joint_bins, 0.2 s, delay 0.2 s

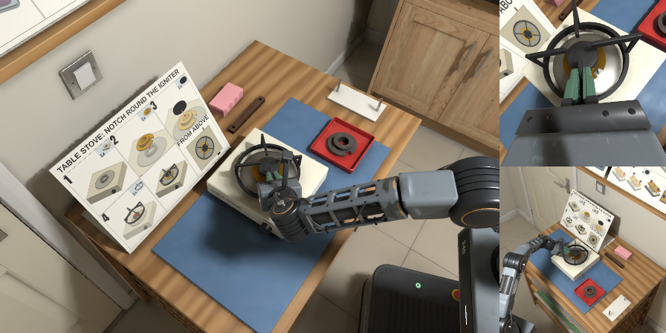R joints -9 52 73 -68 60 -66, 684 -55 988, 35 -76 -55, -91 -42 -1, 6. Torso joints 525. Camera 609 446 1825, 14 -53 -84, -97 -26 0

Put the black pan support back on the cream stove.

128 129 129 127 127 130 0 128
